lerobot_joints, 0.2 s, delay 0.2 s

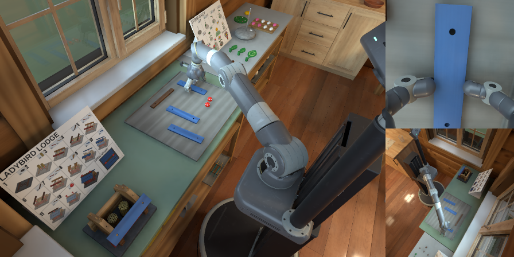R joints 32 73 -12 38 -4 75 25, 708 -455 14, 12 -1 -99, 3 -100 1, 35, tips 0 -31 158, 30 112 167, 0 28 159, -30 115 166. Torso joints 729. Base. Camera 104 614 1025, 31 -58 -75, -85 -52 4
{"j1.pos": 32.4, "j2.pos": 73.2, "j3.pos": -12.1, "j4.pos": 38.1, "j5.pos": -4.1, "j6.pos": 75.4, "j7.pos": 25.1, "grip.pos": 23, "thumb_x.pos": 0.0, "thumb_y.pos": -30.7, "thumb_z.pos": 157.8, "index_x.pos": 30.3, "index_y.pos": 111.5, "index_z.pos": 167.1, "middle_x.pos": 0.0, "middle_y.pos": 27.7, "middle_z.pos": 159.1, "ring_x.pos": -30.3, "ring_y.pos": 114.6, "ring_z.pos": 165.6, "t1.pos": 729.0, "forward.pos": 0.0, "left.pos": 0.0, "turn_left.pos": 0.0}

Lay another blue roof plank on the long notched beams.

{"j1.pos": 32.0, "j2.pos": 69.9, "j3.pos": -12.2, "j4.pos": 40.2, "j5.pos": -4.5, "j6.pos": 77.8, "j7.pos": 24.7, "grip.pos": 13, "thumb_x.pos": 0.0, "thumb_y.pos": -25.7, "thumb_z.pos": 155.8, "index_x.pos": 30.3, "index_y.pos": 104.8, "index_z.pos": 170.9, "middle_x.pos": 0.0, "middle_y.pos": 20.4, "middle_z.pos": 157.5, "ring_x.pos": -30.3, "ring_y.pos": 110.1, "ring_z.pos": 168.0, "t1.pos": 729.0, "forward.pos": 0.0, "left.pos": 0.0, "turn_left.pos": 0.0}
